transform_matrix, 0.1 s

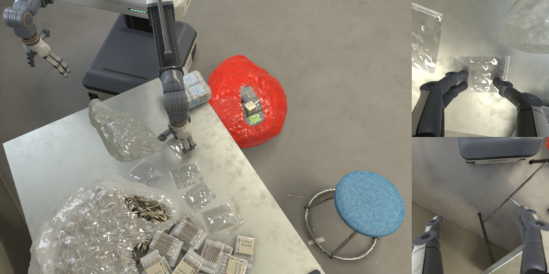R 482 -131 578, 0 0 -100, 0 100 0, 126, tips 0 -75 146, 12 74 147, -12 74 147. L 632 456 537, 0 1 -100, -58 -82 0, 44, tips 0 31 145, 12 -30 147, -12 -30 146. Camera 1152 691 1597, -47 -13 -88, -27 96 0
right matrix: -1.000 0.000 -0.002 0.482 0.000 1.000 -0.001 -0.131 0.002 -0.001 -1.000 0.578; gripper: 0.126; thumb: 0.000 -0.075 0.146; index: 0.012 0.074 0.147; middle: -0.012 0.074 0.147
left matrix: 0.818 -0.576 -0.002 0.632 -0.576 -0.818 0.006 0.456 -0.005 -0.004 -1.000 0.537; gripper: 0.044; thumb: 0.000 0.031 0.145; index: 0.012 -0.030 0.147; middle: -0.012 -0.030 0.146

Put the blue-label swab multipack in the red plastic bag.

right matrix: -1.000 -0.001 -0.001 0.482 -0.001 1.000 -0.001 -0.131 0.001 -0.001 -1.000 0.578
left matrix: 0.730 -0.684 -0.007 0.634 -0.684 -0.730 -0.001 0.462 -0.005 0.005 -1.000 0.536; gripper: 0.045; index: 0.012 -0.031 0.147; middle: -0.012 -0.031 0.146
